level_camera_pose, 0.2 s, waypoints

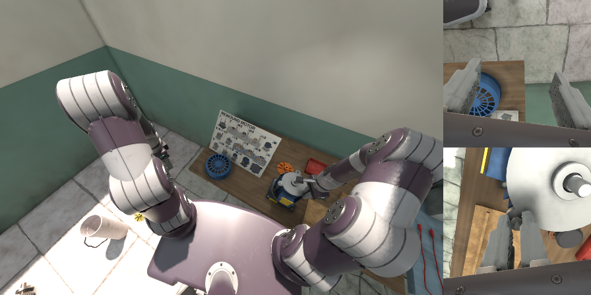R 410 711 222, 1 100 0, 3 0 100, 14. L -274 616 346, 0 100 0, -72 0 69, 80. Base. Camera 914, 0 82 57, 100 0 0
R603678305501600500503500600014 L432654337500600500428500569080 B500500500

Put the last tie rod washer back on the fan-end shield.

R603679305501600500503500600008
